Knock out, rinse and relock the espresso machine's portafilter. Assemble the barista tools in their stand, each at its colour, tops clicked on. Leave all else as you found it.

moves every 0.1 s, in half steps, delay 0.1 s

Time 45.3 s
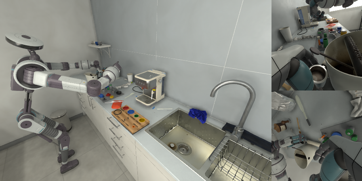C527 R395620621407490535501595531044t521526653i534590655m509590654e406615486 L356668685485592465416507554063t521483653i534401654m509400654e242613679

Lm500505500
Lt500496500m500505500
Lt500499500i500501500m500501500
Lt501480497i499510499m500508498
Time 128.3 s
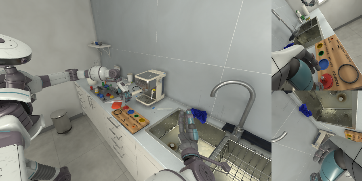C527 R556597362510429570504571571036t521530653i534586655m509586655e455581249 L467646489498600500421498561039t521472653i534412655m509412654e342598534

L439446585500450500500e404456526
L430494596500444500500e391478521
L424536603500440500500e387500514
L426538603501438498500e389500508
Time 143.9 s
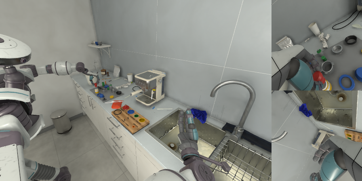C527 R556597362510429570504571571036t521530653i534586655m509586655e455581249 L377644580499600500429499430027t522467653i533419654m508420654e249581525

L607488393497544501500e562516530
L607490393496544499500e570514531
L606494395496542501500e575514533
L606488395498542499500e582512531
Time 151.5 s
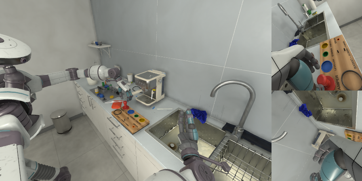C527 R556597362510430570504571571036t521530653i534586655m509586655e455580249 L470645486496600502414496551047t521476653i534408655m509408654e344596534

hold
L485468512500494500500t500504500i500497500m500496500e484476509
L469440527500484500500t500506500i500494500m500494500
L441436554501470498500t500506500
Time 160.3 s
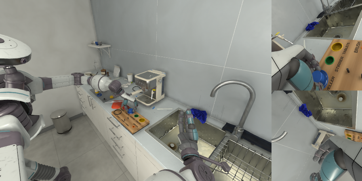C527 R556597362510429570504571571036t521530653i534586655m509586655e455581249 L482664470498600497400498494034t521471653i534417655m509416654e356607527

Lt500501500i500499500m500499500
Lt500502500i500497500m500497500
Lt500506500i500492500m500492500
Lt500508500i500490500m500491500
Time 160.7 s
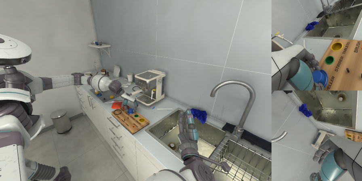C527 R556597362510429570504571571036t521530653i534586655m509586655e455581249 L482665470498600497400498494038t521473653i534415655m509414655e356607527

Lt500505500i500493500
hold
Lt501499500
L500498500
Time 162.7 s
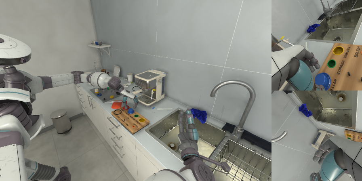C527 R556597362510429570504571571036t521530653i534586655m509586655e455581249 L481657470498600497400498494051t522477653i534406655m509406655e356602528

hold
hold
L494466506500498500500t500502500i500498500m500499500
L487430514500496500500t500505500i500495500m500495500
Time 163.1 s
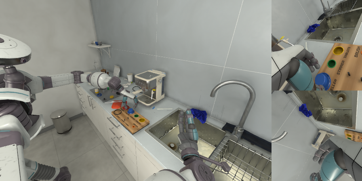C527 R556597362510429570504571571036t521530653i534586655m509586655e455581249 L481657470498600497400498494051t522477653i534406655m509406655e356602528

L476390527501494498500t500507500i500493500m500494500e476442521
L462378537500492500500e466434524
L451378551500488500500e453434526
L440400564499484502500e438448527
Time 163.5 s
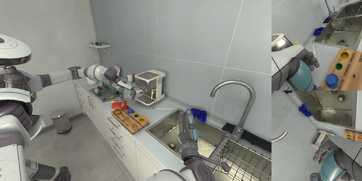C527 R556597362510429570504571571036t521530653i534586655m509586655e455581249 L476634476499600497401499489064t521484653i534400655m509400655e351593532

L424442584499480502500e414468529
L409480597501478503500e390486529
L399508607502476501500e377498525
L399522607502474501500e377504519
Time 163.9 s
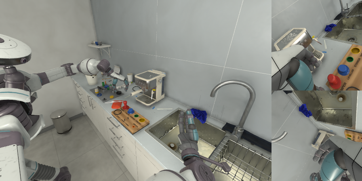C527 R556597362510429570504571571036t521530653i534586655m509586655e455581249 L460624493499600497403499475064t521484653i534399655m509400655e334586537

L400534605499474502500e377508512
L401536603499474502500e378508504
L400536605501476503500e380504498
L402536606502476501500e384502491
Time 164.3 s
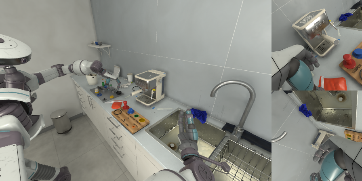C527 R556597362510430570504571571036t521530653i534586655m509586655e455581249 L439631515500600497409499458064t521484653i534399655m509400655e309587540

L400540605501476503500e386502488
L402534606502474501500e396498483
L400538605502474501500e397496479
L401538603502476501500e407494476
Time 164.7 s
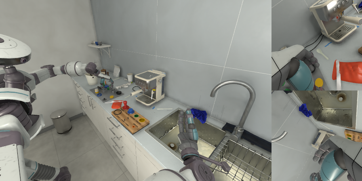C527 R556597362510430570504571570036t521530653i534586655m509586655e455581249 L419638536500600498418499442064t521484653i534399655m509400655e285587538

L401536603502476501500e412492473
L402536604502474501500e423494473
L402536606502474501500e427490472
L400536605502474501500
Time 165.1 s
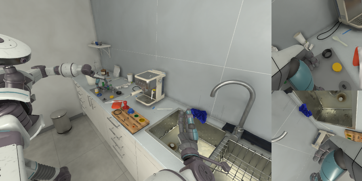C527 R556597362510429570504571571036t521530653i534586655m509586655e455581249 L399646558500600499430499429064t521484653i534399655m509400655e266586533

L400536605502476501500
L404536600502476501500
L417534587502480501500
L436532567502484501500
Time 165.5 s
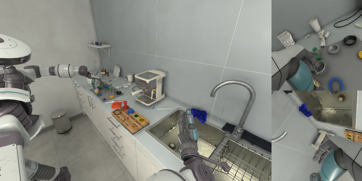C527 R556597362510430570504571571036t521530653i534586655m509586655e455580249 L379653579500600499443499418064t521484653i534399655m509400655e254584527

L463526540502490501500
L485518518
L496510505
hold
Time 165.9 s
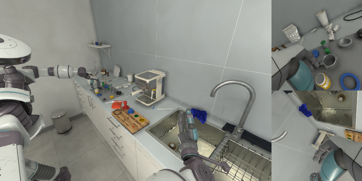C527 R556597362510430570504571571036t521530653i534586655m509586655e455580249 L372658586500600500448500415064t521484653i534399655m509400655e250584526

L500500500
hold
hold
hold
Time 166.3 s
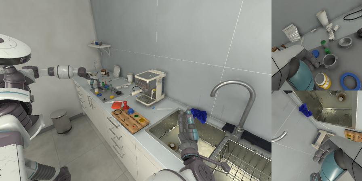C527 R556597362510429570504571571036t521530653i534586655m509586655e455580249 L372658586500600500448500415064t521484653i534399655m509400655e250584526

hold
L502500501
hold
hold
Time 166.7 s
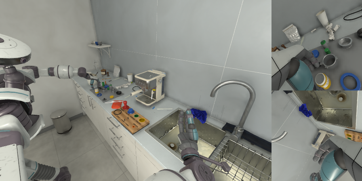C527 R556597362510429570504571571036t521530653i534586655m509586655e455580249 L372658586500600500448500415064t521484653i534399655m509400655e251584526

hold
L500514500500498500500t500495500i500504500m500504500
L500526500t500493500i500505500m500505500
L500536500i500505500m500505500
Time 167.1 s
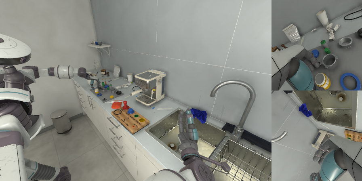C527 R556597362510429570504571571036t521530653i534586655m509586655e455580249 L372660586500600500448500414060t522482653i534401655m509402655e251584526

L500534500t500496500i500505500m500505500
L500530500t500497500i500505500m500505500
L500520500t500497500i500505500m500505500
L500510500t500497500i500505500m500505500
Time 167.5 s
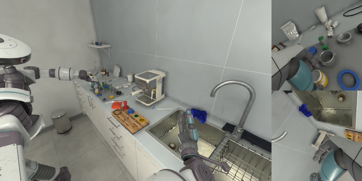C527 R556597362510430570504571571036t521530653i534586655m509586655e455580249 L372666587499600500448500414048t522477653i534408655m509408655e252586526

Lt500496500i500505500m500505500
Lt500496500i500506500m500505500
Lt500496500i500506500m500505500
Lt500501500i500506500m500501500
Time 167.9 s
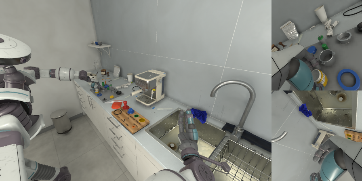C527 R556597362510429570504571571036t521530653i534586655m509586655e455580249 L372667587499600500448500414039t522473653i534414655m509414655e252586526

Lt500496499i499502499m500502499
Lt501489498i499503499m500504498
Lt501481496i499506498m500507497
L503496497t501482496i499508498m500508497
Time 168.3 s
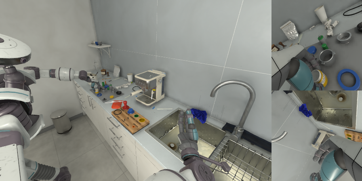C527 R556597362510429570504571571036t521530653i534586655m509586655e455580249 L372667587499600500448500414037t522472653i534415655m509415654e252586526

L511480487500502500500t501482496i499509498m499509497
L527462471500506500500
L555452441500512500500e518492510
L582454410500516500500
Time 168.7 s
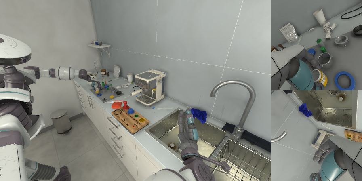C527 R556597362510429570504571571036t521530653i534586655m509586655e455580249 L375662583500600500446500416036t522471653i534415655m508415654e252586526

L598458396500520500500
L601460393497520501500
L598462394497520501500
L598462394499520502500
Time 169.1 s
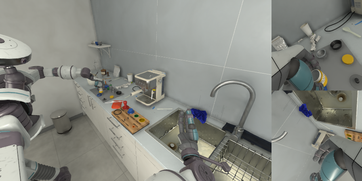C527 R556597362510429570504571571036t521530653i534586655m509586655e455581249 L395653562499600500435499424035t522471653i534416655m508415654e261587531

L598460396500520500500e579506528
L598460394498520499500e586502526
L596460394498520499500e591502523
L596462394500520500500e603504521
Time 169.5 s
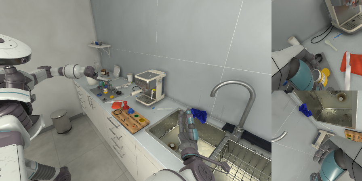C527 R556597362510429570504571571036t521530653i534586655m509586655e455581249 L415645540499600500425499434035t522471653i534416655m508415654e277588536

L598464394500520500500
L598460394498522499500
L598460394498522499500e618498507
L596460396500520500500e622492502
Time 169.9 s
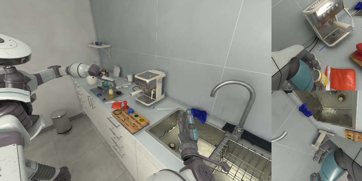C527 R556597362510429570504571571036t521530653i534586655m509586655e455581249 L434638518499600500416499445035t522471653i534416655m508415654e299590540

L598458394500520500500e626490497
L596462394498520499500e627492489
L598462394498520499500e625488482
L598464394501520498500e626486474
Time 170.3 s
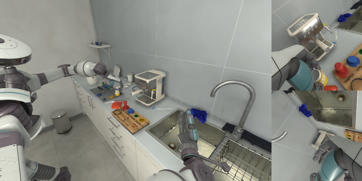C527 R556597362510429570504571571036t521530653i534586655m509586655e455581249 L454630497499600499409499458035t522471653i534416655m508415654e325588539

L596476394500520500500e626490468
L596494396500520500500e619500463
L592524401499520497500e611514456
L589552404499518497500e599528452
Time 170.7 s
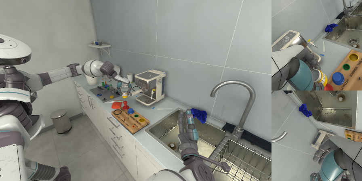C527 R556597362510429570504571571036t521530653i534586655m509586655e455581249 L474626475498600500404498471035t522471653i534416655m508415654e351586532

L585574407499518497500t500483497m500508498e594540448
L585578409501518498500e592544443
L584584411501518498500e587546439
L582578412499516497500e582544435
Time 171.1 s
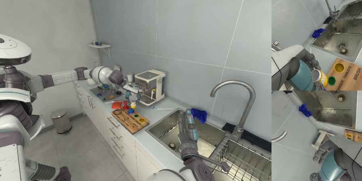C527 R556597362510430570504571571036t521530653i534586655m509586655e455581249 L491640456498600500401498484036t521471653i534416655m509415654e371592522

L568572426499514497500e565540442
L551560446499510497500e547534455
L530538470501506498500
L511524487
